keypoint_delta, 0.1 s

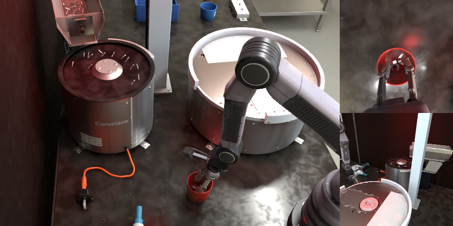R 143 960 632, -27 96 9, -3 -11 99, 29. Camera 1017, 4 73 69, 100 -6 0

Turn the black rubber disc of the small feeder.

R499480500
